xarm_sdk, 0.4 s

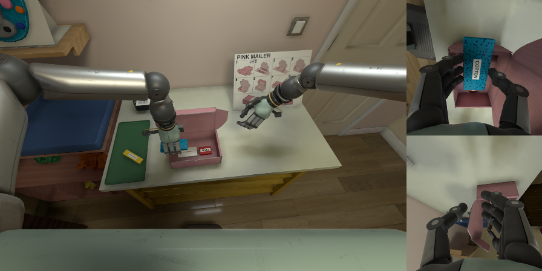R 601 -182 157, 10 54 -83, -100 4 -9, 26, tips 0 -23 145, 23 21 147, 0 21 147, -23 21 147. L 493 125 120, 5 0 -100, 99 12 5, 47, tips 0 36 145, 23 -28 147, 0 -28 146, -23 -28 147. Base. Head 0 55. Camera 129 -2 713, 57 0 -82, 0 -100 0
right.set_servo_cartesian([600.8, -182.1, 156.6, -173.9, 33.0, -89.0])
right.set_gripper_position(178)
right.move_thumb(0.0, -22.7, 144.9)
right.move_index(23.0, 21.0, 146.8)
right.move_middle(0.0, 21.4, 146.7)
right.move_ring(-23.0, 21.2, 146.8)
left.set_servo_cartesian([492.9, 124.8, 119.6, 177.0, 0.1, 96.9])
left.set_gripper_position(314)
left.move_thumb(0.0, 36.2, 144.8)
left.move_index(23.0, -27.8, 146.6)
left.move_middle(0.0, -28.0, 146.2)
left.move_ring(-23.0, -27.8, 146.8)
base.move(0.0, 0.0, 0.0)
head.move(-0.1, 55.0)

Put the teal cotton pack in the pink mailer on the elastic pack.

right.set_servo_cartesian([600.4, -182.4, 156.7, -173.9, 32.9, -89.0])
right.set_gripper_position(181)
right.move_thumb(0.0, -23.3, 145.3)
right.move_index(23.0, 20.9, 146.9)
right.move_middle(0.0, 20.9, 146.2)
right.move_ring(-23.0, 20.9, 146.2)
left.set_servo_cartesian([508.9, 42.6, 92.4, 176.9, 0.3, 96.8])
left.set_gripper_position(212)
left.move_thumb(0.0, 29.0, 143.8)
left.move_index(23.0, -23.9, 145.9)
left.move_middle(0.0, -25.3, 145.7)
left.move_ring(-23.0, -23.8, 146.2)
base.move(-0.1, 0.0, 0.0)
head.move(-0.2, 55.0)
